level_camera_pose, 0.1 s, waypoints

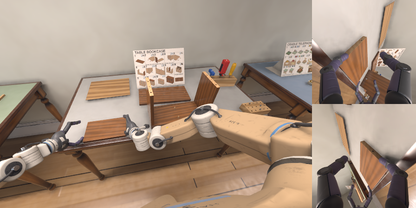R -171 581 428, -49 51 71, 12 85 -52, 79, tips 0 -49 146, 0 46 146. L -419 579 384, 21 51 84, -6 -85 53, 79, tips 0 48 146, 0 -48 146. Base. Head -24 44. Camera 640, 0 70 72, 100 0 0
R457645357451551571512585448079t500500500i500500500 L395645346521551584494415553079t500500500i500500500 B500500500 E500500

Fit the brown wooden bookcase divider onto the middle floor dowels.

R455645356450549571509585448081i500503502 L398645346524549584491415552081i500499501 E504500
